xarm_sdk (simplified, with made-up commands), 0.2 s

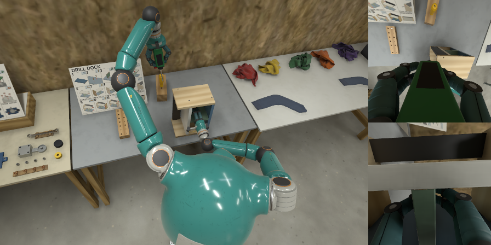R 492 187 148, 85 52 -1, 0 1 100, 9, tips 0 -15 145, 12 11 146, -12 11 146. L 480 392 472, 2 -13 -99, 51 -85 12, 35, tips 0 25 145, 12 -26 146, -12 -26 146. Base. Camera -379 83 1235, 58 10 -81, 27 -96 7
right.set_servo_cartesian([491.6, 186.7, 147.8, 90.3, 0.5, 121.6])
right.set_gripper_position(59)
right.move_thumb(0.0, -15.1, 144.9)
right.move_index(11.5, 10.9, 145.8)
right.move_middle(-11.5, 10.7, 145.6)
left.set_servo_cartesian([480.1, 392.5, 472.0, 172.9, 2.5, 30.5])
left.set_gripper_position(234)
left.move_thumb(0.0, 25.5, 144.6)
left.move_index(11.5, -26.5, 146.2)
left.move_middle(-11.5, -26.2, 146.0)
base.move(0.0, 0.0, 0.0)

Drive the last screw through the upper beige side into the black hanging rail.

right.set_servo_cartesian([490.8, 187.7, 147.7, 90.3, 0.4, 121.8])
right.set_gripper_position(0)
right.move_thumb(0.0, 25.2, 117.8)
right.move_index(11.5, -22.8, 123.8)
right.move_middle(-11.5, -22.3, 125.1)
left.set_servo_cartesian([475.1, 444.4, 446.0, 173.8, 2.1, 30.5])
left.set_gripper_position(134)
left.move_thumb(0.0, -18.1, 117.9)
left.move_index(11.5, 10.1, 130.1)
left.move_middle(-11.5, 9.9, 130.2)
base.move(0.3, -0.1, 0.0)
